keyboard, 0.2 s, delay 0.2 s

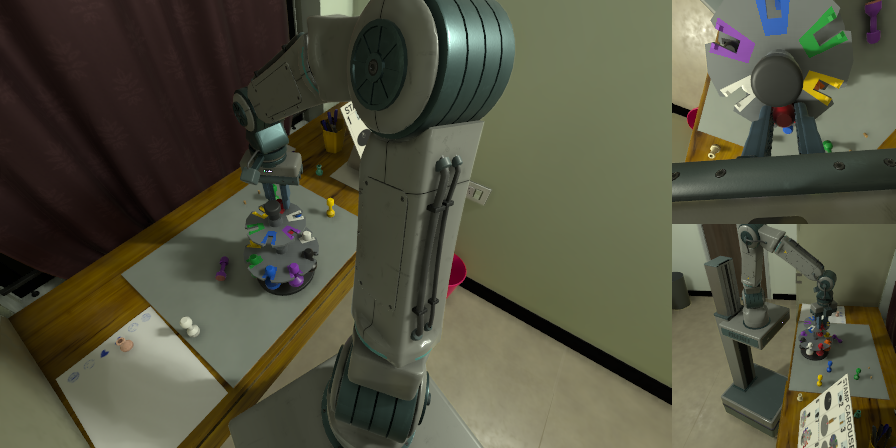R -125 485 490, 1 100 0, -99 1 13, 21. Base. Camera 696, 0 75 66, 100 0 0

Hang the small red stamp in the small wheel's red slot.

> z11
